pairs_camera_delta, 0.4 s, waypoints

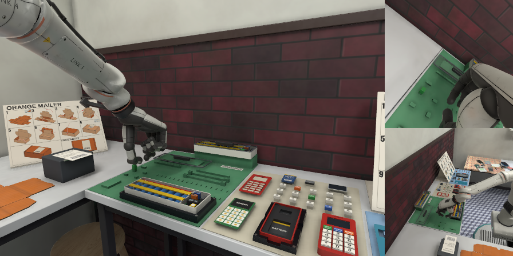R -154 111 767, 4 98 19, 54 -18 82, 2, tips 25 49 155, 26 84 157, 9 62 105, -14 57 93, -30 55 84. Base. Camera 309, -3 -98 -20

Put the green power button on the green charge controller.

position x=-31 y=+1 z=+51 rotation rx=+0.5 ry=+0.2 rz=+0.8 thumb thumb_x=+0 thumb_y=+0 thumb_z=+0 index index_x=+0 index_y=+0 index_z=+1 middle middle_x=+0 middle_y=-1 middle_z=+0 ring ring_x=+0 ring_y=+0 ring_z=+0 little little_x=+1 little_y=+0 little_z=+0 | base forward=+0 left=+0 turn_left=+0.0
